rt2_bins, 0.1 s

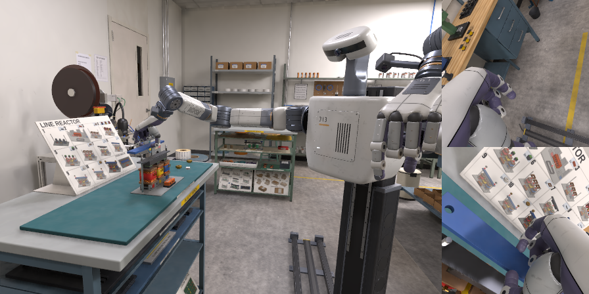R 619 -465 1025, -12 -14 -98, 73 -68 1, 16, tips 17 26 107, 18 68 107, 6 45 63, -10 43 56, -22 42 51. L 470 370 1124, 0 0 -100, -100 0 0, 45, tips 15 -6 124, 15 -88 126, 7 -44 74, -10 -40 66, -21 -39 60. Base. Camera 905 588 1223, -50 -85 -18, -87 50 2

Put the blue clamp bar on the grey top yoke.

0 125 128 127 129 130 128 252 128 128 128 128 128 128 128 128 128 128 128 128 128 128 128 128 128 128 128 128 128 136 128 128 128 128 128 128 128 128 128 128 128 128 128 128 128 128 128 128
